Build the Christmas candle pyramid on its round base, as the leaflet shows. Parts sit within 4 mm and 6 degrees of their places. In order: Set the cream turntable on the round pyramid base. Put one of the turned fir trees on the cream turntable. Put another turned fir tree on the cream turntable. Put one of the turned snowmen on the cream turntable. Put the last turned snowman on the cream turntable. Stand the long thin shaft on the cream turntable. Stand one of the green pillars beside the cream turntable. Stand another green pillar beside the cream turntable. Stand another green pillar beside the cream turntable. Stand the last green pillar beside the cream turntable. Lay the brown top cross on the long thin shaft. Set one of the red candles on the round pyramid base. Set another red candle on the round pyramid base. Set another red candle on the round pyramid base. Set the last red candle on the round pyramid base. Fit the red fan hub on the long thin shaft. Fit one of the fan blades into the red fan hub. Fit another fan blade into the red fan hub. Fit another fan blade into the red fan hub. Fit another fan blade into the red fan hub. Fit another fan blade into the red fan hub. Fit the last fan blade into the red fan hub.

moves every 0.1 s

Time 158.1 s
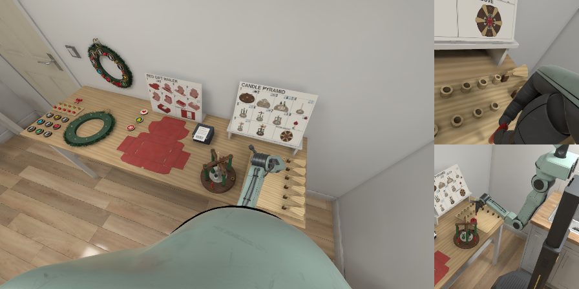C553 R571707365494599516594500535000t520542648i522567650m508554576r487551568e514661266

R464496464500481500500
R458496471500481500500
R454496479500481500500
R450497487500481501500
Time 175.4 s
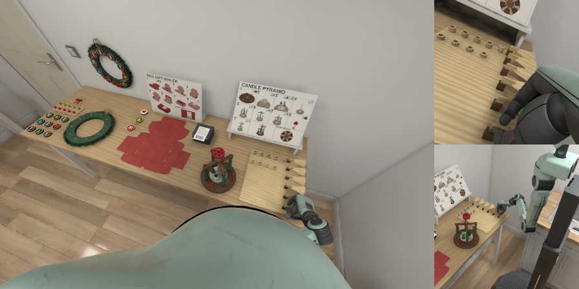C553 R593718317484598514547495588000t520542649i522570650m508552590r487549579e512663249

R500503500t500504500i501494500
Rt500504500i501494500
Rt500504500i501495500
Rt500501499i500498499
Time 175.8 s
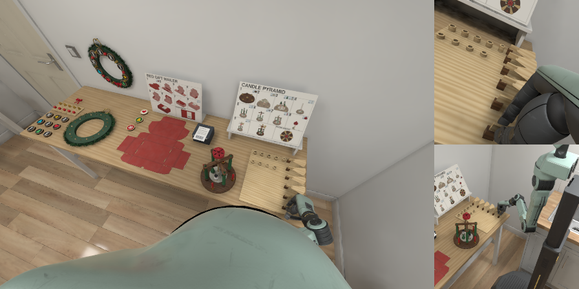C553 R593718317484598514547495588000t520545649i523565651m508552590r487549579e512663249

Rt500504498i500494498m500500499r500500499
Rt501508497i501491496m500499496r500500497
R500499500t501511497i502489496r500500496
R500495500m500500496
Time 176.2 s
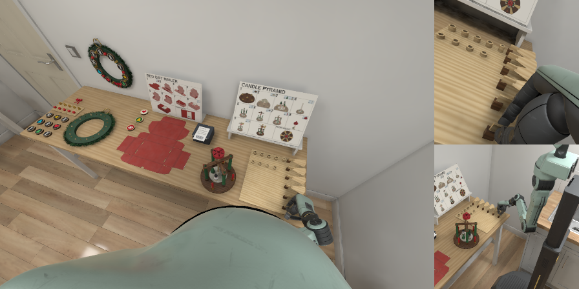C553 R593718317484598514547495588000t520546648i522564650m508552586r487549576e512663249

R500490500i502491497m500500496r500500497
R500487500m500500496r500500497
R500488500t501509497m500500496r500500497
R500492500i501490496m500500496r500501497
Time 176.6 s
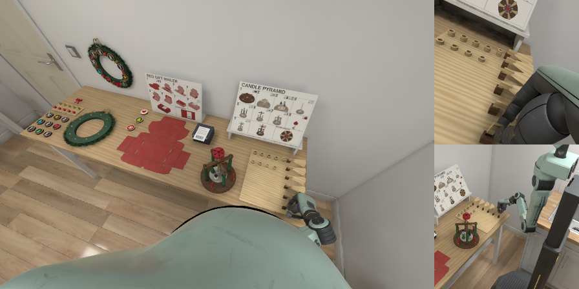C553 R593713317484598514547495588000t520546648i523564650m508552581r487549573e512663249

Rm500500496r500501497
R500500500500500501500
Rm500501497r500501497
R499499502
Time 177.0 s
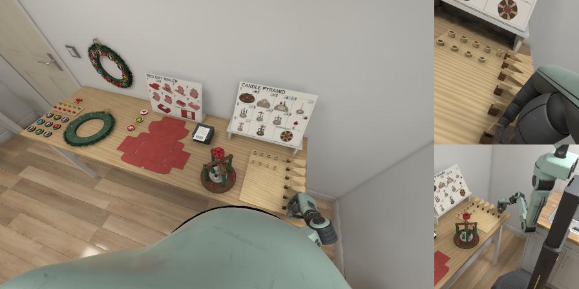C553 R593713317483598514547495588000t520546648i522564650m508553577r487550569e513663249

R493493510500497500500
R487485519500494499500m500501499r499501499
R480478527500491499500
R473473532500489500500
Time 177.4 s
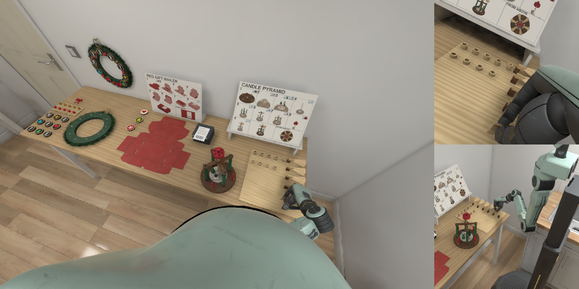C553 R586705327483598512538495593000t520546648i522564650m508554576r486551568e513663250

R470471533500488500500
R468471533500488499500
R467470532500488499500
R466470530500488500500
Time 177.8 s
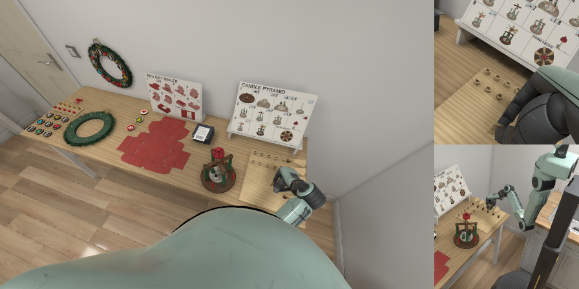C553 R572692341483598508520495598000t520546648i522564650m508554576r486551568e515663254

R465470529501487501500
R464470528501487500500
R463471526500488500500
R462471525500488500500
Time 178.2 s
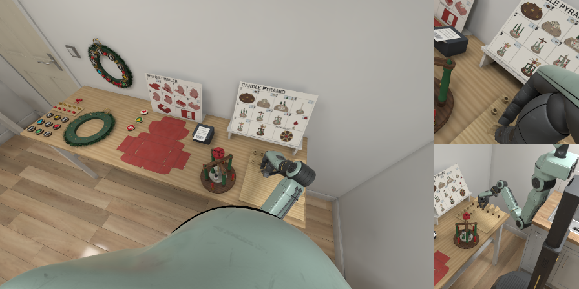C553 R556679352483598505501495600000t520546648i522564650m508554576r486551568e518662260

R461471524501488500500
R460471523501488500500
R459472522500488500500
R458472521500487501500
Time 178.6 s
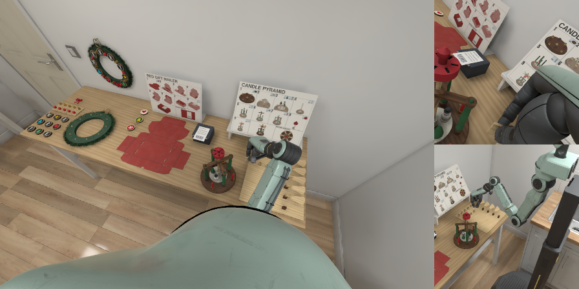C553 R538667362484599502483495598000t520546648i522564650m508554576r486551568e520660270

R457473519501487501500
R456475517501488500500
R454478515501488500500
R456482512500488500500
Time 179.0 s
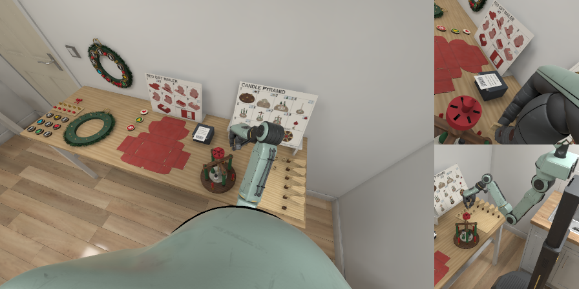C553 R518657370484599499465495593000t520546648i522564650m508554576r486551568e519657280

R466492508500491500500
R478502505500494501500
R490504502501497501500
hold
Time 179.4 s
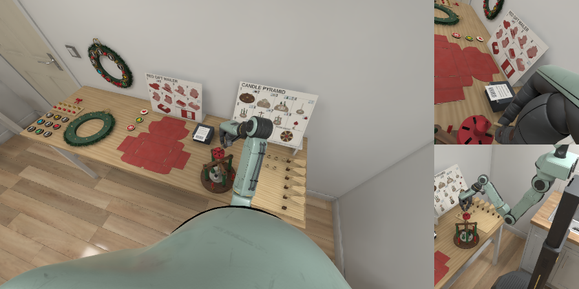C553 R510656371484599498457495590000t520546648i522564650m508554576r486551568e517656283

hold
hold
hold
R501502500500499500500
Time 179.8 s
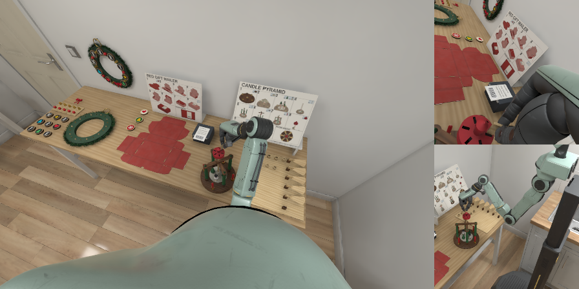C553 R510656371484599499457494590000t520546648i522564650m508554576r486551568e517656283

R501504500500497500500
R501504500
R500503500
R500502500
